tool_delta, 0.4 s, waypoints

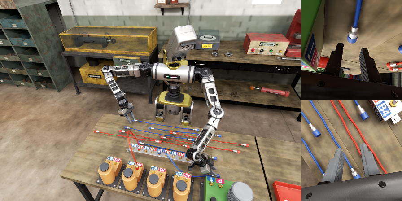R -190 879 895, 32 92 -23, -58 0 -82, 29. L 328 983 536, 67 74 -8, 12 0 99, 29. Base. Camera 1838, -3 62 79, 100 6 0

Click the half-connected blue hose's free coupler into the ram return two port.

R500500500 L516502519497496496500 B500500500
